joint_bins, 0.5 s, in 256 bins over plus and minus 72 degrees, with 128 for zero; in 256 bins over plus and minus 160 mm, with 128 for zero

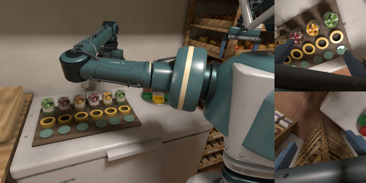R joints 122 9 -93 81 -59 97 -107, 416 21 331, 0 0 -100, 0 100 0, 110. L joints 87 104 -72 101 93 -104 -2, 288 567 206, 1 1 -100, 0 -100 -1, 110. Torso joints 404. Base. Camera -413 219 506, 85 25 -45, 31 -95 5

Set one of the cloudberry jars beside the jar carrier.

128 128 128 128 128 128 128 255 131 128 125 126 127 127 126 255 128 128 128 128
